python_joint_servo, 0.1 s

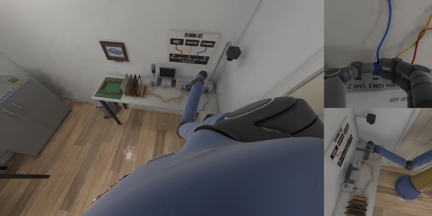R joints 20 5 49 87 8 -95 -115, 673 -706 45, 26 3 -97, 51 85 16, 11, tips 0 -20 159, 15 11 160, -15 16 161. Torso joints 928. Base. Camera 117 -41 931, 48 -26 -84, -48 -87 0
arm.servo_j([0.345, 0.086, 0.852, 1.527, 0.135, -1.667, -1.999])
arm.gripper.move(0.011)
arm.move_thumb(0.000, -0.020, 0.159)
arm.move_index(0.015, 0.011, 0.160)
arm.move_middle(-0.015, 0.016, 0.161)
torso.move(0.928)
base.move(0.000, 0.000, 0.000)

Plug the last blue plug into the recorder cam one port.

arm.servo_j([0.349, 0.106, 0.826, 1.502, 0.140, -1.673, -1.980])
arm.gripper.move(0.000)
arm.move_thumb(0.000, -0.016, 0.156)
arm.move_index(0.015, 0.010, 0.160)
arm.move_middle(-0.015, 0.009, 0.158)
